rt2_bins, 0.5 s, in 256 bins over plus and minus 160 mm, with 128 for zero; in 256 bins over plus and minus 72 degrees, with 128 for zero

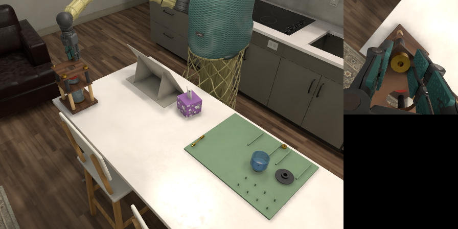R 845 -493 287, -1 1 -100, -25 97 1, 35. Base. Camera 1775 903 1250, -60 -43 -67, -59 81 1

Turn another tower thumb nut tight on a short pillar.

0 128 128 128 128 127 229 176 128 128 128
